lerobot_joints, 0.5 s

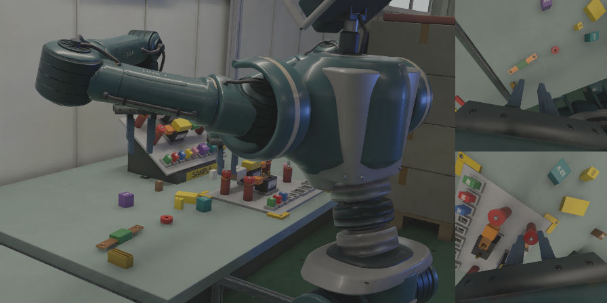R joints 104 26 -114 103 -81 70 101, 433 -82 76, -1 0 -100, 48 88 0, 27. L joints 119 70 -104 130 -73 95 34, 328 268 201, -1 1 -100, -43 -90 0, 28. Torso joints 369. Base. Camera -612 906 480, 71 -67 -24, -67 -74 7
{"right_j1.pos": 103.7, "right_j2.pos": 25.7, "right_j3.pos": -114.2, "right_j4.pos": 102.6, "right_j5.pos": -80.8, "right_j6.pos": 69.7, "right_j7.pos": 100.9, "right_grip.pos": 24, "left_j1.pos": 119.3, "left_j2.pos": 70.2, "left_j3.pos": -103.7, "left_j4.pos": 130.0, "left_j5.pos": -73.4, "left_j6.pos": 94.9, "left_j7.pos": 33.9, "left_grip.pos": 25, "t1.pos": 369.2, "forward.pos": 0.0, "left.pos": 0.0, "turn_left.pos": 0.0}

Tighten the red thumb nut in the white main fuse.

{"right_j1.pos": 106.5, "right_j2.pos": 24.3, "right_j3.pos": -117.7, "right_j4.pos": 102.4, "right_j5.pos": -78.3, "right_j6.pos": 67.1, "right_j7.pos": 161.5, "right_grip.pos": 0, "left_j1.pos": 119.3, "left_j2.pos": 70.3, "left_j3.pos": -103.8, "left_j4.pos": 130.0, "left_j5.pos": -73.5, "left_j6.pos": 94.8, "left_j7.pos": 33.9, "left_grip.pos": 25, "t1.pos": 369.5, "forward.pos": -0.2, "left.pos": -0.1, "turn_left.pos": 0.0}
